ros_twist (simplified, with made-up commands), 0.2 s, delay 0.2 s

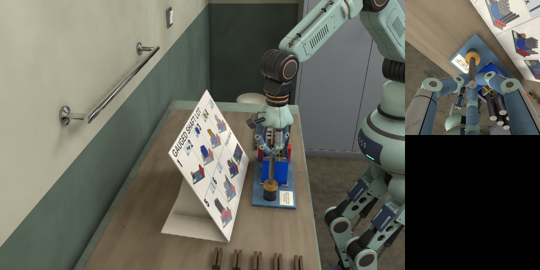R 521 217 189, 1 0 -100, -8 -100 0, 10, tips 0 -13 146, 11 6 146, -11 6 146. Base. Camera 873 1107 750, -15 -87 -47, -98 18 -3

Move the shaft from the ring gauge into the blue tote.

twist: {linear: {x: 0.000, y: -0.001, z: 0.081}, angular: {x: 0.00, y: 0.00, z: 0.00}}
gripper: {position: 0.009}
thumb: {thumb_x: 0.000, thumb_y: 0.000, thumb_z: 0.000}
index: {index_x: 0.000, index_y: 0.000, index_z: 0.000}
middle: {middle_x: 0.000, middle_y: 0.000, middle_z: 0.000}
cmd_vel: {linear: {x: 0.000, y: 0.000}, angular: {z: 0.00}}
